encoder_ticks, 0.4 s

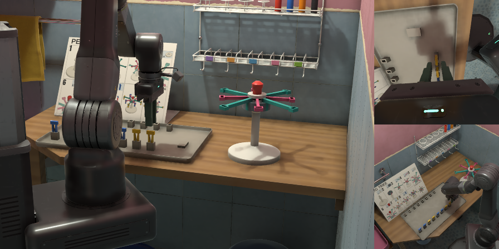R joints -56 26 109 0 46 98, 316 263 98, 0 -1 -100, -67 -74 1, 23. Torso joints 421. Base. Camera -300 -1208 609, 43 85 -31, 90 -45 1
1412,2340,3288,2047,2570,3161,23,421,0,0,2048

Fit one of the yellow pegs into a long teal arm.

1412,2352,3293,2050,2550,3158,23,421,0,0,2048
